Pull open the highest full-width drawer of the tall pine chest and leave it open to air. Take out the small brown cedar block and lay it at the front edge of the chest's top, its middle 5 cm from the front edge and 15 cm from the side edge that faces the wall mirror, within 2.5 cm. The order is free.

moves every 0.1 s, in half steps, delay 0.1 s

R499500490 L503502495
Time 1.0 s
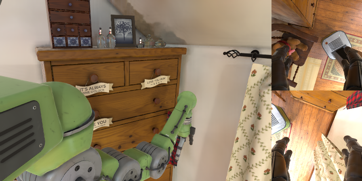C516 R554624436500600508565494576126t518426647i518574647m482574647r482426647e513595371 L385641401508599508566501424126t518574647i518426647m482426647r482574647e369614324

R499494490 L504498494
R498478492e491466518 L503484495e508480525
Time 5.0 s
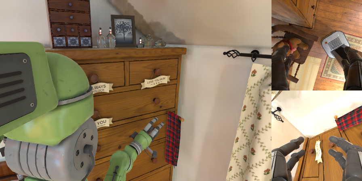C516 R522601446559473576480587546059t518462647i518538647m482538647r482462646e470628322 L385629401508599508566501425126t518574647i518426647m482426647r482574647e369601324

R432486486478460457500
R429486489482460456500
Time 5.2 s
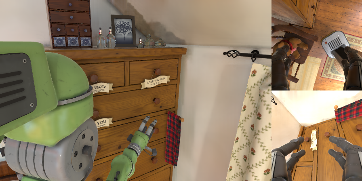C516 R514599445542473586488593535059t518462647i518538647m482538647r482462646e468628316 L385629401508599508566501425126t518574647i518426647m482426647r482574647e369601324

R424482491485462452500
R420482494484462450500
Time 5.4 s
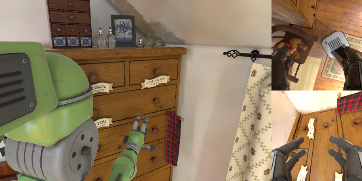C516 R505597445525473593499596528059t518462647i518538647m482538647r482462646e467627312 L385629401508599508566501425126t518574647i518426647m482426647r482574647e369601324

R422486498484464450500
R424490499485464448500
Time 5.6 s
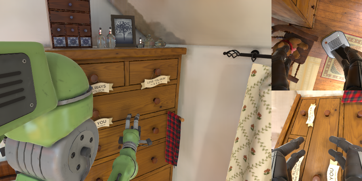C516 R495595445508476597513596523059t518462647i518538647m482538647r482462646e466626310 L385629401508599508566501425126t518574647i518426647m482426647r482574647e369601324

R425494501487466445500
R430496504489468445500
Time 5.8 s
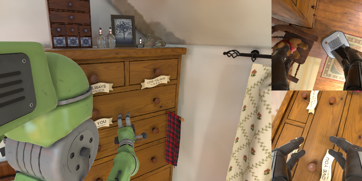C516 R486594445492481598529593520059t518462647i518538647m482538647r482462646e466626310 L385629401508599508566501424126t518574647i518426647m482426647r482574647e369601324

R436498504490468444500
R441500506490470444500
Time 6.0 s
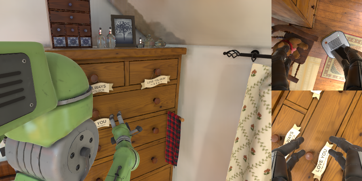C516 R477593446478488597545587521059t518462647i518538647m482538647r482462646e467625312 L385629401508599508566501424126t518574647i518426647m482426647r482574647e369601324

R446500507490472444500
R448498508492472444500
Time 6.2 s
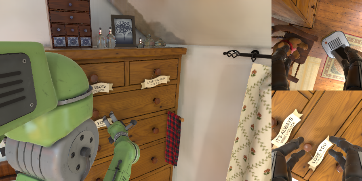C516 R469594447464500593563574524059t518462647i518538647m482538647r482462646e469624318 L385629401508599508566501425126t518574647i518426647m482426647r482574647e369601324

R455498510494474441500
R459494511494474441500
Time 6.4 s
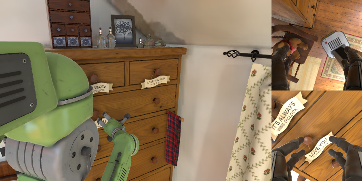C516 R463594449457511590575559529059t518462647i518538647m482538647r482462646e471623323 L385629401508599508566501425126t518574647i518426647m482426647r482574647e369601324

R464492512494476441500
R468488512496476440500
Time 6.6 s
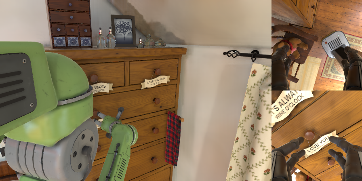C516 R459593450453522585583542535059t518462647i518538647m482538647r482462646e472621330 L385629401508599508566501425126t518574647i518426647m482426647r482574647e369601324

R470484512498478442500
R474480510499480444500
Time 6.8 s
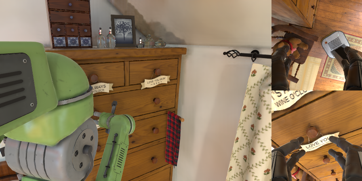C516 R456593451452531582587529540059t518462647i518538647m482538647r482462646e473620333 L385629401508599508566501425126t518574647i518426647m482426647r482574647e369601324

R480482509497482453500
R485484505499486463500
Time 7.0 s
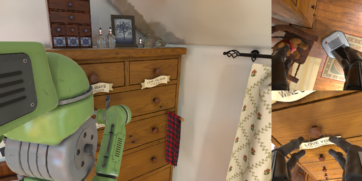C516 R453591453453540579588511546059t518462647i518538647m482538647r482462646e473616340 L385629401508599508566501425126t518574647i518426647m482426647r482574647e369601324

R494492500500492479500
Re492468521
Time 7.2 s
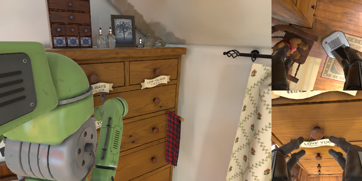C516 R451589454455546577586501550059t518462647i518538647m482538647r482462646e473614345 L385629401508599508566501425126t518574647i518426647m482426647r482574647e369601324

Re492472515 L504502494
R503502495
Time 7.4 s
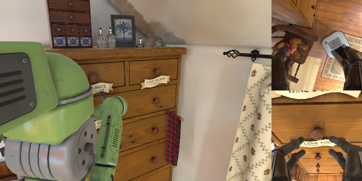C516 R451589454455547576586500551059t518462647i518538647m482538647r482462646e473611345 L385629401508599508566501425126t518574647i518426647m482426647r482574647e369601324

hold
R502504499500500500500
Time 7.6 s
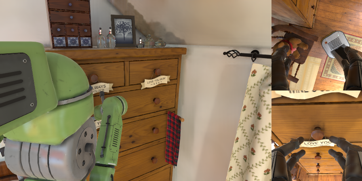C516 R451589454455547576586500551059t518462647i518538647m482538647r482462646e473611344 L385629400508599508566501424126t518574647i518426647m482426647r482574647e369601324

R495508516500492500500
R486512534500484500500
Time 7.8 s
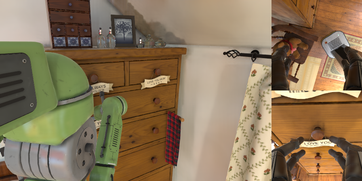C516 R451589454455547576586500551059t518462647i518538647m482538647r482462646e472611345 L385629401508599508566501424126t518574647i518426647m482426647r482574647e369601324

R479514547500480500500
R477516552500478500500
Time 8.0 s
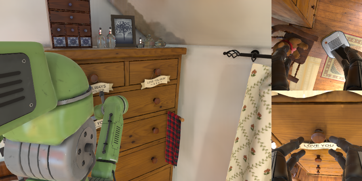C516 R448591459450547573582500557059t518462647i518538647m482538647r482462646e473610348 L385629401508599508566501425126t518574647i518426647m482426647r482574647e369601324

R480514542500480500500
R486510530501486502500
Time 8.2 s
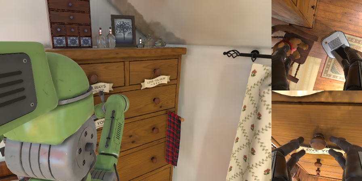C516 R445593465444547568577500564059t518462647i518538647m482538647r482462646e474608354 L385629401508599508566501425126t518574647i518426647m482426647r482574647e369601324

R495504512
hold
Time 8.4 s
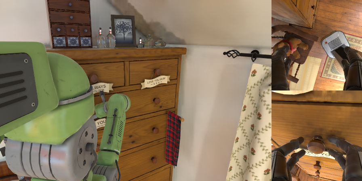C516 R445593467441547566575500566056t518462647i518534645m482538647r482462646e474606357 L386629401508599508565501424126t518574647i518426647m482426647r482574647e369601324

Ri500505502
hold
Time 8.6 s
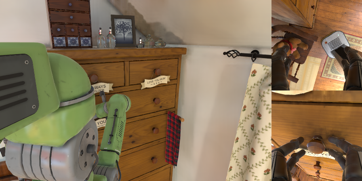C516 R445593467441547566575500566056t518462647i518535645m482538647r482462646e474606358 L386628400508599508566501424126t518574647i518426647m482426647r482574647e369601324

Rt500502500i500500502m500498500r500502500
R493502504500496500500t500508500i500494501m500492500r500508500
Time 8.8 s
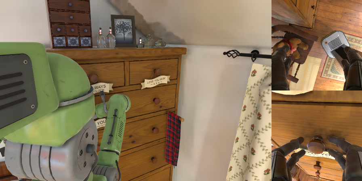C516 R445593467442547566575500566056t518462647i518535645m482538647r482462646e474606358 L385629400508599508566501424126t518574647i518426647m482426647r482574647e369601324

Rt500512500i500489501m500488500r500512500
Rt500512500i500489501m500488500r500512500
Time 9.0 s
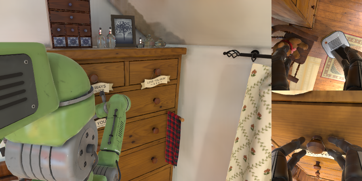C516 R445593467441546566575500566046t518470647i518532646m482531647r482469646e474606358 L385628400508599508566501425126t518574647i518426647m482426647r482574647e369601324

Rt500512500i500489501m500488500r500512500
Rt500499500i500490501m500489500r500499500
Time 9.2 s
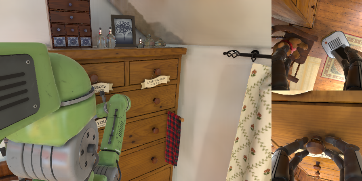C516 R445593467441546566575500566035t518474647i518526645m482526647r482473647e474606358 L385629401508599508566501425126t518574647i518426647m482426647r482574647e369601324

Ri500492502m500495500
Rt500506498i500501500m500495498r500507498
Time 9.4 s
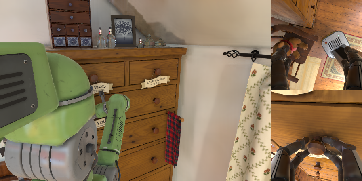C516 R445593468441547566575500567029t519474647i518519645m482521647r482472647e474606358 L385629401508599508566501425126t518574647i518426647m482426647r482574647e369601324

R496502499t500515496i500492497m500486494r500519495
Rt500521493i500483492m500477489r500528490
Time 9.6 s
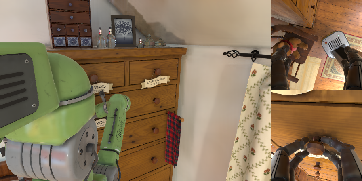C516 R445593468441547566574500567026t519476647i518518645m482520647r482474646e474606358 L385629401508599508566501425126t518574647i518426647m482426647r482574647e369601324

R499500496t500520493i500479492m500474488r500527490
R507500483t499517494
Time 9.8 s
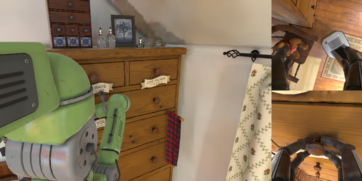C516 R444593468441547566574500567020t519481646i518517643m482519646r482478646e474606358 L385629401508599508566501425126t518574647i518426647m482426647r482574647e369601324

R518500465t499515494i500483494m500476490
R533500439
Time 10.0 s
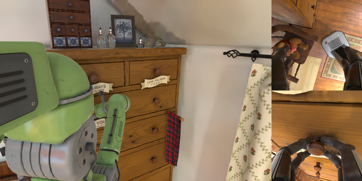C516 R444593467441547566574500567019t520482646i518517644m482520646r482478646e474606358 L385629401508599508566500425126t518574647i518426647m482426647r482574647e369601324

R547500418i500481493
R558500399
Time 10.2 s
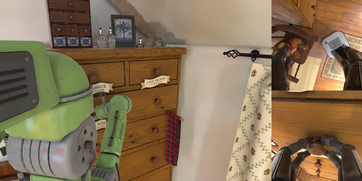C516 R448593460441547566575500567020t520482646i518518644m482520646r482479646e475609351 L385629402508599507566500425126t518574647i518426647m482426647r482574647e369601324

R562500394m500474489
R562500394
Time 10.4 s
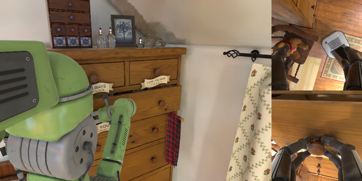C516 R453593453441546566575500567019t520482646i518518644m482520646r482479646e476610348 L385629401508599508566500425126t518574647i518426647m482426647r482574647e369601323

R560500399i500479492m500475489
R557500402
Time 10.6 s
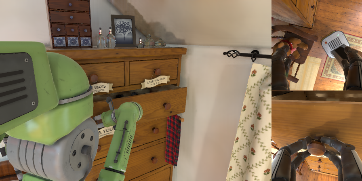C516 R459593442441546566575500566019t520482646i518517644m482520646r482479646e477612341 L385629400508599508565501424126t518574647i518426647m482426647r482574647e369601323

R555500404t498514494i501481493m501475489
R557500404i501482493m501475489r501524489
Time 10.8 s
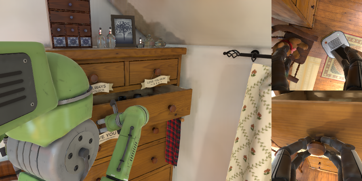C516 R465593431441546566575500566019t520482646i518517644m482520646r482479646e477613331 L385629401508599508566500424126t518574647i518426647m482426647r482574647e369601324

R559500401 L504502492
R557500404i501480492m501475489r501524489
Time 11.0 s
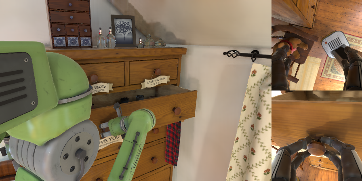C516 R469593425441546566575500567019t520482646i518517644m482520646r482479646e477613329 L385629401508599508566500425126t518574647i518426647m482426647r482574647e369601324

R552500412
R542500428
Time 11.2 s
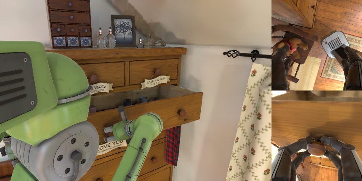C516 R475593414441546566575500566019t520482646i518517644m482520646r482479646e475613322 L385629401508599508566500425126t518574647i518426647m482426647r482574647e369601324

R533500445i501481493m501475489r501524489
R521500466
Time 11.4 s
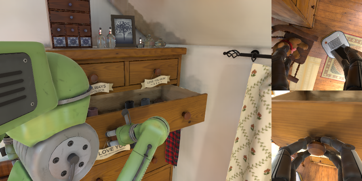C516 R478593410441546566575500566019t520482646i518517644m482520646r482479646e475613321 L385629400508599508566501424126t518574647i518426647m482426647r482574647e369601324

hold
hold
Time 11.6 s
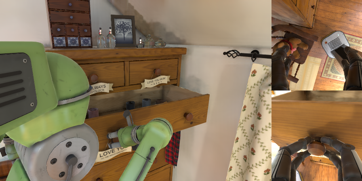C516 R479593408441546566575500567019t520482646i518517644m482520646r482479646e474612320 L385629401508599508566501425126t518574647i518426647m482426647r482574647e369601324

Ri501483494m501475489r501525489
R504500492500500500500i501483494m501475489r501525489
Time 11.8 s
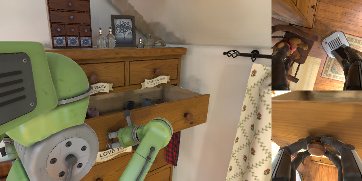C516 R479593408441547566574500567019t520482646i518517644m482520646r482479646e474612320 L385629401508599508566501425126t518574647i518426647m482426647r482574647e369601324

Ri501483494m501475490r501525489
Ri501483494m501475490r501525489
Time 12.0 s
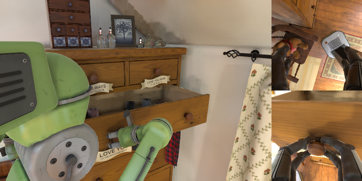C516 R479593408441546566575500566019t519482646i518517644m482520646r482479646e474612320 L385629401508599508566501424126t518574647i518426647m482426647r482574647e369601324

Ri501481493m501475489r501525489
R503500495500500500500i501482493m501475489r501525489
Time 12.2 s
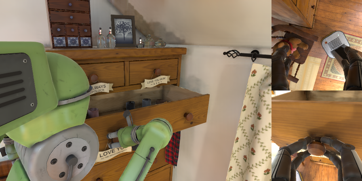C516 R479593408441546566575500566019t519482646i518517644m482520646r482479646e474612319 L385629401508599508566501424126t518574647i518426647m482426647r482574647e369601324

Ri502482494m502475490r502525489
Ri502483494m502475490r502525489
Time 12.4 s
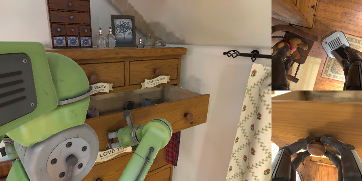C516 R479593408442546567575500566019t519482646i518517644m482520646r482479646e474613319 L385629401508599508566501424126t518574647i518426647m482426647r482574647e369601324

Ri502482494m502475490r502525489
Ri502482494m502475490r502525489
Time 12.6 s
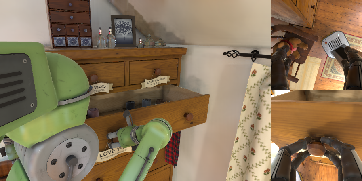C516 R479593408442546567575500566019t519482646i518517644m482520646r482479646e474613319 L385629401508599508566501425126t518574647i518426647m482426647r482574647e369601324

Rt499507497i501491497m501487495r501513495
Rt500501500i500499500m500499500r500501500
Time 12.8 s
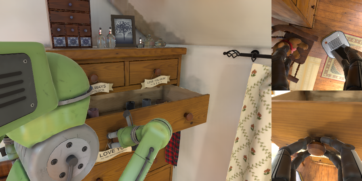C516 R479593408442546567575500566019t519482646i518517644m482520646r482479646e474613319 L385629401508599508566501425126t518574647i518426647m482426647r482574647e369601324

Rt500499500i500501500m500501500r500499500
Rt500499500i500502500m500501500r500499500
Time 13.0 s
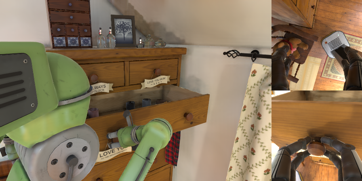C516 R479593408442546567575500566021t520480646i518518644m482521646r482477647e474613319 L385629401508599508566501425126t518574647i518426647m482426647r482574647e369601324

Rt500498499i500502500m500501499r500499499
Rt500498500i500503501m500502500r500499500
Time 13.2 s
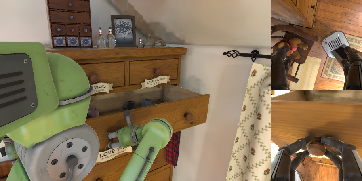C516 R479593408442546567575500566023t520479646i518519644m482523647r482476647e474613319 L385629401508599508566501425126t518574647i518426647m482426647r482574647e369601324

Rt499490500i500512502m500508500r500492500
Rt499485501i500520503m500514500r500486500
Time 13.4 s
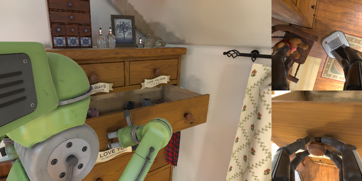C516 R479593408442546567575500566025t520478646i518519644m482524646r482475647e474613319 L385629401508599508566501425126t518574647i518426647m482426647r482574647e369601324

Rt499488501i500524503m500513500r500489500
Rt500495500i500525503m500506500r500496500
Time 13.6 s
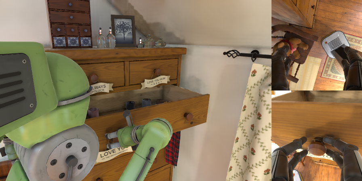C516 R479593407441546567575500566041t519467647i518524644m482533647r482466647e474612319 L385629400508599508566501425126t518574647i518426647m482426647r482574647e369601324

Rt500499500i500524502m500501500
Ri500523502m500499500
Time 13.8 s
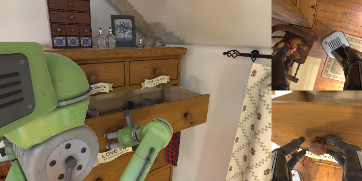C516 R479593407442546567575499566050t519465647i518531645m482537647r482464647e474612319 L385628400508599508566501424126t518574647i518426647m482426647r482574647e369601324

R511500490497498499500i500521502
R523492467497496499500
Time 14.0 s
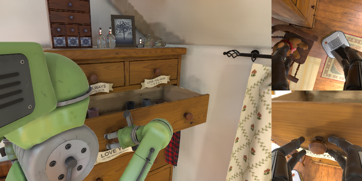C516 R479593407442546567575499566058t519464647i518538646m482536647r482464647e474613319 L385629400508599508566501424126t518574647i518426647m482426647r482574647e369601324

R529468459498498501500i500507500
R525432467i500489500
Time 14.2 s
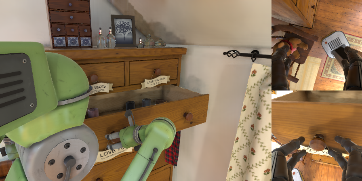C516 R481591404441547566574500567071t519464647i518552647m482536647r482464647e474611319 L385629401508599508566500425126t518574647i518426647m482426647r482574647e369601324

R513406487501504502500i500485500
R501396510i500487500
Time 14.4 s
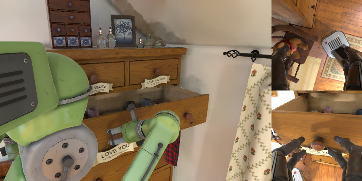C516 R483583402441546566575500566065t519464647i518545647m482536647r482464647e477608320 L385629401508599508566501425126t518574647i518426647m482426647r482574647e369601324

R485402532497504499500
R468414550491504492500e539444588 L504504499
